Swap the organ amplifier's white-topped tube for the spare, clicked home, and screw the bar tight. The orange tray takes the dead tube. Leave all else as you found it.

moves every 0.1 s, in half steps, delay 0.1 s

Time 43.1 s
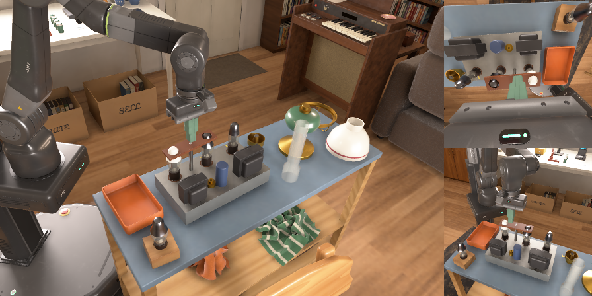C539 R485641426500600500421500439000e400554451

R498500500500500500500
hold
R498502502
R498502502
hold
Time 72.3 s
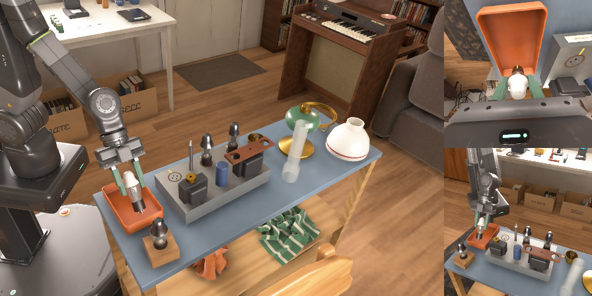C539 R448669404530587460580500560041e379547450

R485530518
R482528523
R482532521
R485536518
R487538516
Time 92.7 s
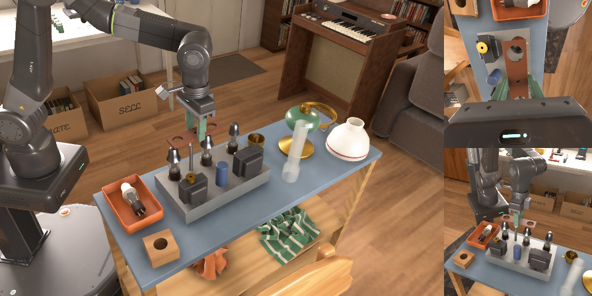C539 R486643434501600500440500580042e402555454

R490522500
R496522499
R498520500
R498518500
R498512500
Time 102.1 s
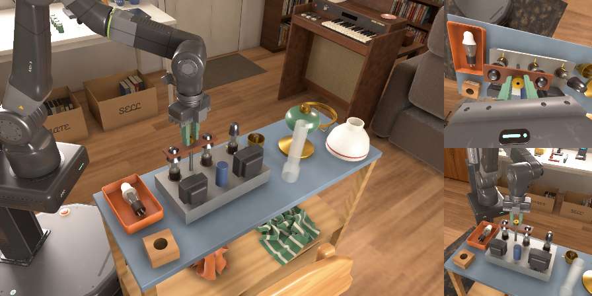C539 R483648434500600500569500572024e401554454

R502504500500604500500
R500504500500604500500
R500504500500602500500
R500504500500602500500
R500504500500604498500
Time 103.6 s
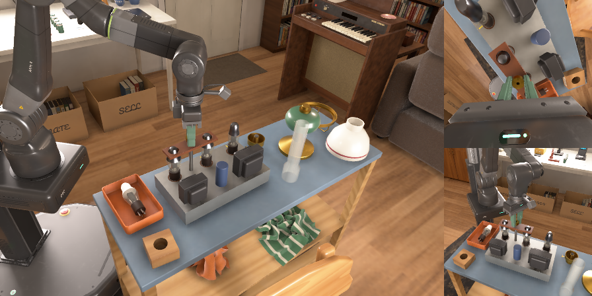C539 R484648434500600500515500401024e401555454

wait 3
R500502500500498500512
R500504500
R500504500500496500500
R500504500500486500500
R498500500500452500500
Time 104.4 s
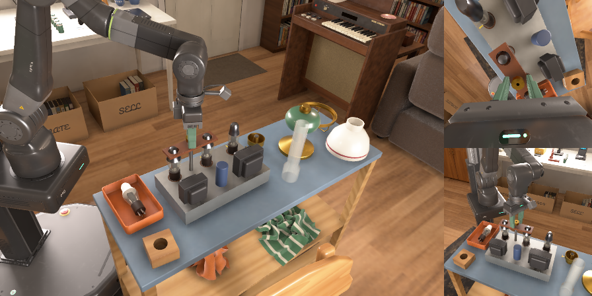C539 R484649434500600500518500402036e401555454

R496500499500416500500
R498500500500402498500
R498502502500400498500
R498502502500398500500
R498500500500398500500
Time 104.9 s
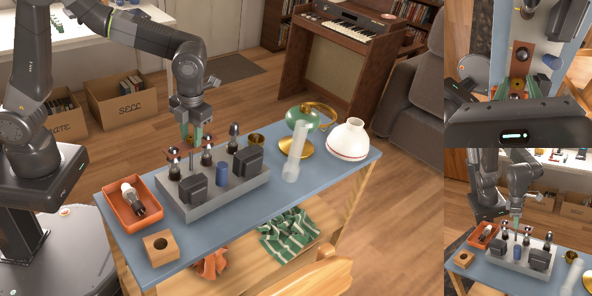C539 R484649434500600500584500446036e401554454

R498500500500400500500
R498500500500400500500
R498502500500398500500
R498502500500398500500
R498502500498400500500
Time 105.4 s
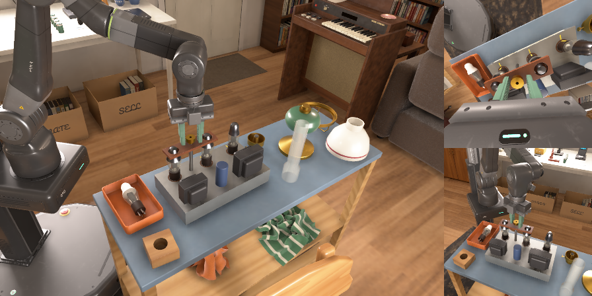C539 R484649434500600500592500540036e401555454

R498500500498400500500
R498500502500398500500
R498500502500398500500
R498502500500400500500
R498502500500400500500
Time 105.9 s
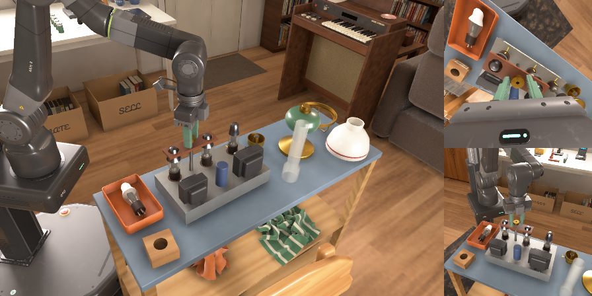C539 R484648434500600500519500598036e401554454

R498502500500398500500
R498500500500398500500
R498500500500400500500
R498502500500400500500
R498502502498398500500
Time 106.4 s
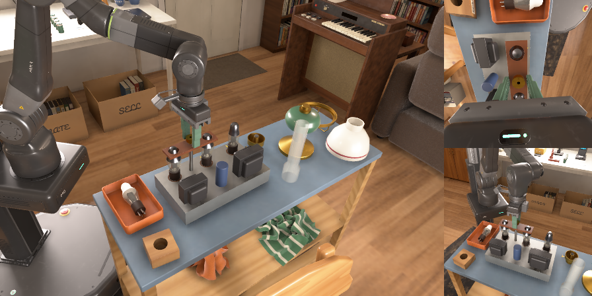C539 R484648434500600500429500571036e401555454

R498500502498398500500
R498500500500400500500
R498500500500400500500
R498502500500398500500
R498502500500398500500
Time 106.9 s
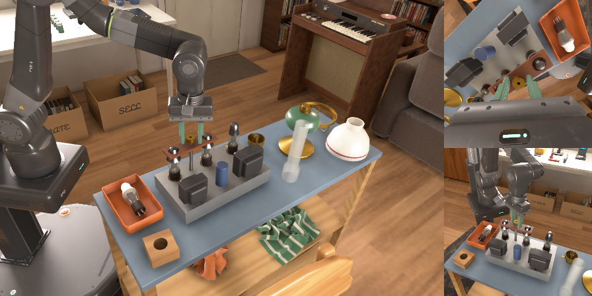C539 R484648434500600500402500481036e401555454

R498502500500400500500
R498500500500406500464
R498500502500444500500
hold
R498502500500502498500
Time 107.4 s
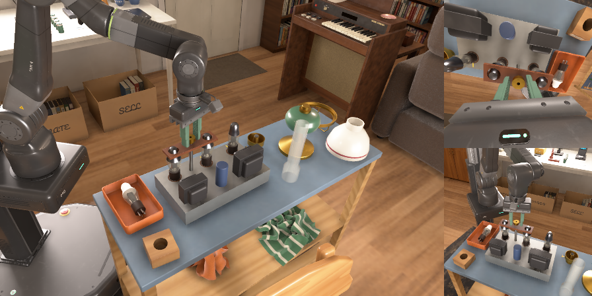C539 R484648434500600500440499420025e401555454

R500502500500514498500
R500502502500548500500
R500502502500584500500
R500502502500600498500
R500502502500602498500
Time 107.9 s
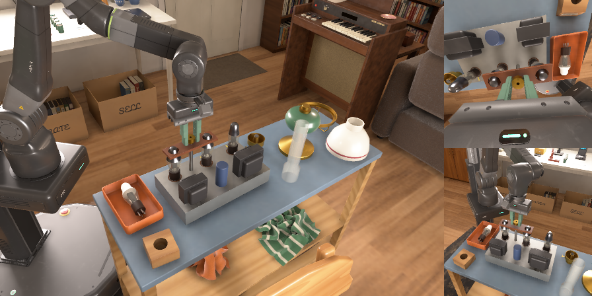C539 R484648434500600500411500454024e401555454

R500502502500602498500
R500502502500602498500
R500502502500604498500
R502502502500604498500
R502502502500602498500
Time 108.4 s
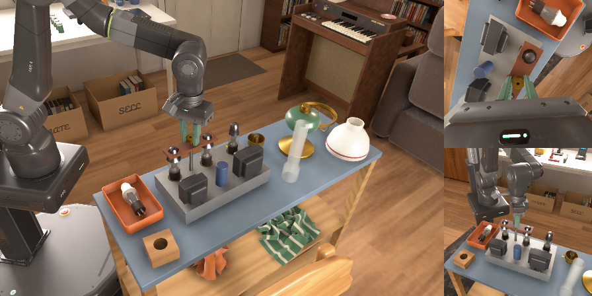C539 R483648434500600500412500548024e401554454

R502502502500602498500
R502502500500602498500
R502502500500602498500
R502502500500604500500
R502502500500604500500
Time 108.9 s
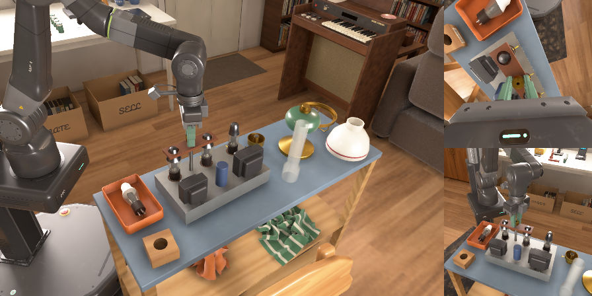C539 R483648434500600500490500599024e401555454

R502502500498602498500
R502502500498602498500
R502502500500604500500
R502502500500604500500
R502502500500602500500
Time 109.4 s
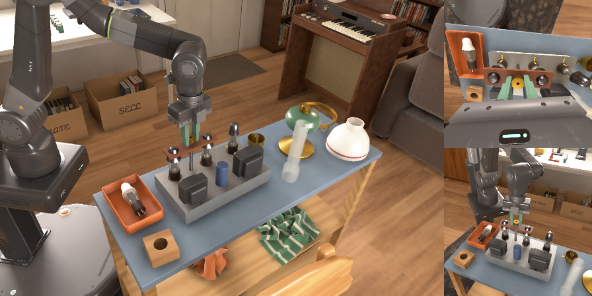C539 R483648434500600500577500564024e401555454

R502502498500602500500
R500502498498602500500
R500502498498602500500
R500502500500604500500
R500502500500604500500
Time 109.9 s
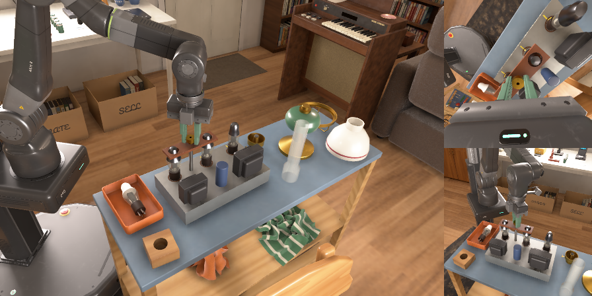C539 R484649434500600500596500473024e401555454

R500502500500602500500
R500502500500602500500
R500502500500602500500
R500502500500596500500
R500502500500560500500
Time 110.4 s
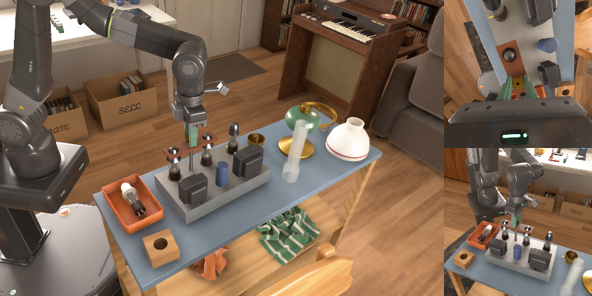C539 R484649434500600500532500405024e401555454

hold
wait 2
R500502500500500500512
R500502500500498500500
R500502500500494500500
R500502500498486500500
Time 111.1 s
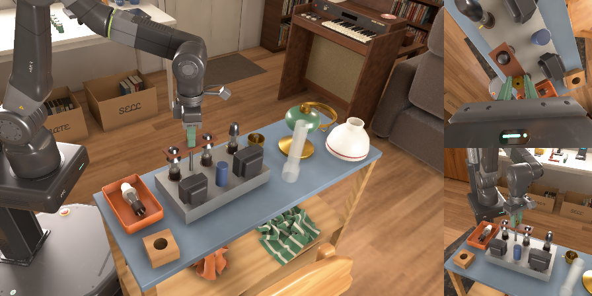C539 R484649434500600500516500401024e401555454

R500502500498452500500
R496500499500416500500
R496500499500402500500
R498500500500400500500
R498502502500398500500
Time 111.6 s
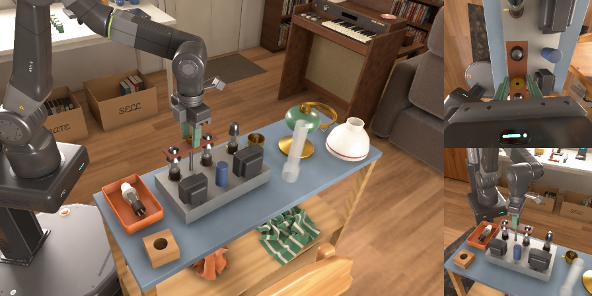C539 R484649434500600499572500431036e401555454

R498502502500398500500
R498500500500398500500
R498500500500398500500
R498502500500400500500
R498502500500400500500
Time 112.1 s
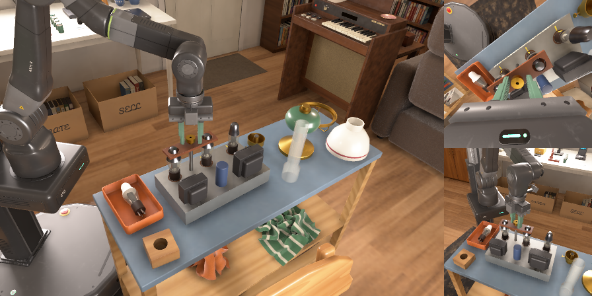C539 R484649434500600500598500522036e401554454

R498502500500400502500
R498500500500398502500
R498500502500398500500
R498500502500400500500
R498502500500400500500
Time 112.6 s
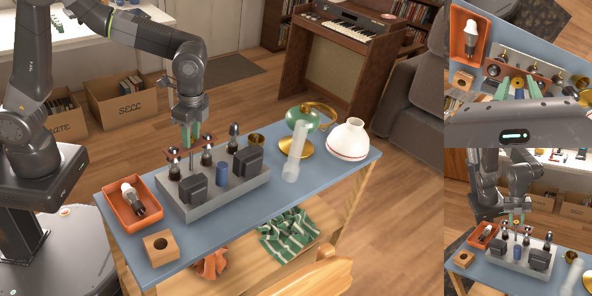C539 R484648434500600500537500593036e401555454

R498502500500398500500
R498502500500398500500
R498500500500400500500
R498500500500400500500
R498502500500398500500
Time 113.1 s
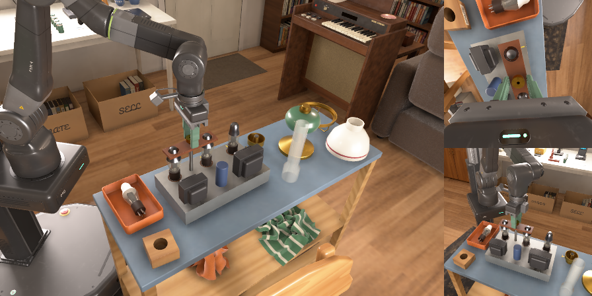C539 R484648434500600500444500583036e401555454

R498502500500398500500
R498502500500400500500
R498500502500400500500
R498500502500398500500
R498500500500398498500
